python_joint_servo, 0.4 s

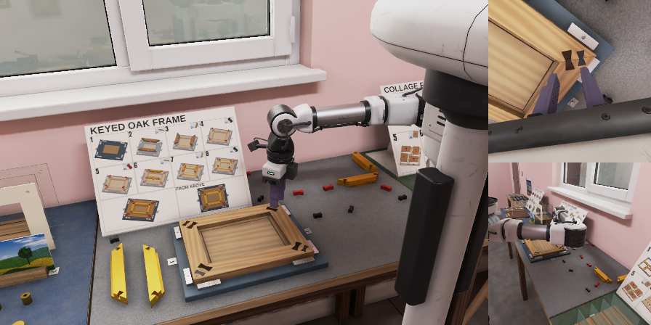R joints 39 90 -92 119 -93 85 32, 652 159 71, 4 5 -100, 74 -68 0, 32. Torso joints 627. Base. Camera -177 466 613, 87 -23 -44, -28 -96 -5
arm.servo_j([0.682, 1.575, -1.609, 2.069, -1.618, 1.476, 0.563])
arm.gripper.move(0.032)
torso.move(0.627)
base.move(0.000, 0.000, 0.000)

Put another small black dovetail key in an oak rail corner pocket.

arm.servo_j([0.729, 1.493, -1.605, 1.911, -1.778, 1.237, 0.361])
torso.move(0.623)
